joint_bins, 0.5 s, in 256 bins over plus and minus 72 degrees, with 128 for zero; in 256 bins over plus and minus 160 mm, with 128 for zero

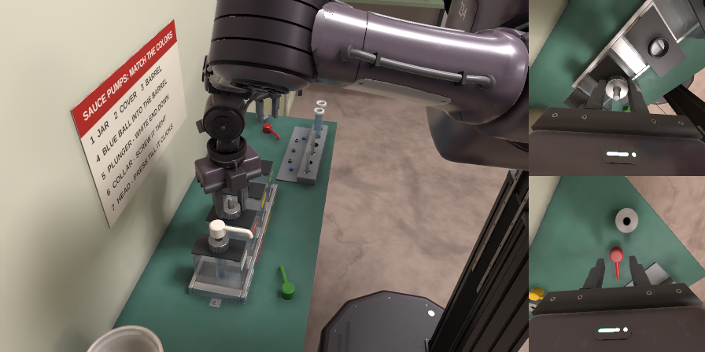R joints 92 56 -123 82 -59 5 -18, 494 -385 794, 0 1 -100, -70 -71 -1, 41. L joints 107 19 -127 98 -56 11 -63, 471 86 868, 0 0 -100, -77 -64 0, 36. Torso joints 728. Base. Camera 285 657 1434, 16 -76 -63, -98 -21 0

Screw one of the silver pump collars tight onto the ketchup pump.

128 128 128 128 128 128 128 94 128 127 127 127 129 128 26 70 129 128 128 128
